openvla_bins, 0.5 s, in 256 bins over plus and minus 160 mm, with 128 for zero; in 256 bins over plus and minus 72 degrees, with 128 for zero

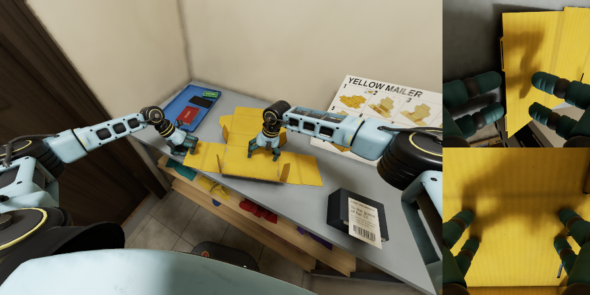R 178 28 644, 0 62 79, 99 13 -10, 91, tips 18 -53 131, 19 54 131, -19 53 131, -19 -53 131. L -133 21 656, 50 60 63, 85 -20 -48, 26, tips 19 21 109, 19 -21 109, -19 -20 109, -19 21 109. Base. Head 14 52. Camera 1360, 0 -62 -79

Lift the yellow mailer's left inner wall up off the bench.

128 128 128 128 128 128 202 129 128 128 128 128 128 128 128 128 128 128 128 135 128 126 127 132 125 59 128 128 128 128 128 128 128 128 128 128 128 128 128 128 128 128 128
